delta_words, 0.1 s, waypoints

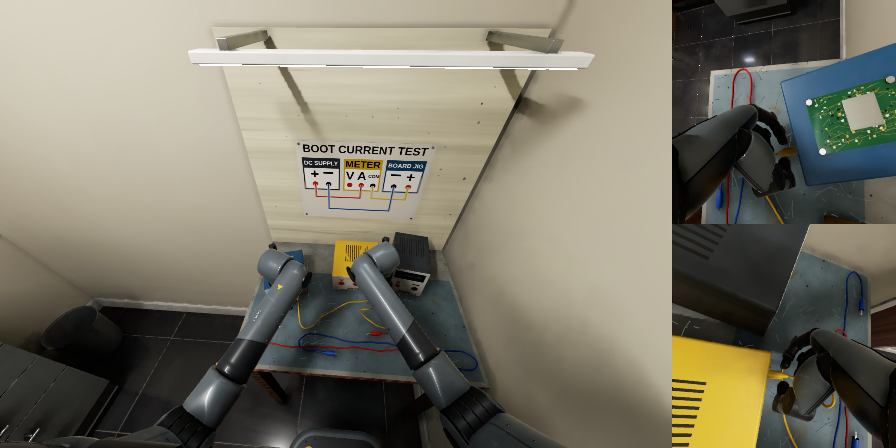R 120 685 402, -45 83 32, 74 55 -38, 8, tips 17 29 108, 25 64 109, 6 43 74, -13 40 66. L -134 687 385, 51 78 36, 65 -63 43, 8, tips 17 -29 107, 25 -64 109, 6 -44 74, -13 -40 66. Base. Camera 744, 0 69 73, 100 0 0

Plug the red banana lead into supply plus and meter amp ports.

R right 7 up 25 near 31 tipaway 7 ccw 25 tipright 7 close 1t500500500i500501500m500500500r500500501 L left 19 up 23 near 18 tipaway 8 cw 24 tipleft 7 close 1t499501500i500500500m500500499r500500500 B500500500
